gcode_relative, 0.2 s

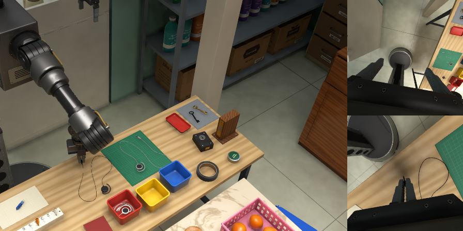R 155 -397 43, 0 0 -100, 92 -40 0, 6. L 457 -3 474, 0 0 -100, 0 -100 0, 110. Camera -514 -1579 1673, 51 50 -70, 76 -64 10

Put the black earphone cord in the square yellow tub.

T1 G91 G1 X2.3 Y-44.4 Z47.5 A-0.1 B-0.1 C14.3 S0.1
